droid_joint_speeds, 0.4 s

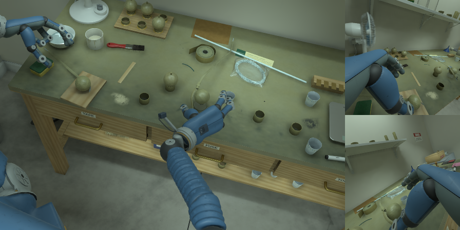R joints 109 -8 63 80 22 55 -11, 806 349 119, 48 74 -48, 88 -37 31, 143, tips 26 -9 198, 42 160 200, 11 159 199, -18 65 106. L joints 21 145 109 95 -147 51 132, 367 811 197, 41 -53 -74, -84 -54 -7, 110, tips 26 -7 198, 42 -142 200, 11 -143 200, -18 -64 106. Torso joints 126. Camera 180 -322 1246, 34 48 -80, 86 -50 7

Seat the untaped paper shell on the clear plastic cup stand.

[0.16, 0.17, 0.06, 0.25, 0.10, 0.06, -0.05, 0.07, 0.000, 0.000, 0.000, 0.000, 0.000, 0.000, 0.000, 0.000, 0.000, 0.000, 0.000, 0.000, 0.00, -0.01, 0.00, -0.01, 0.00, 0.00, 0.00, 0.28, 0.000, 0.000, 0.000, 0.000, 0.000, 0.000, 0.000, 0.000, 0.000, 0.000, 0.000, 0.000, 0.000]
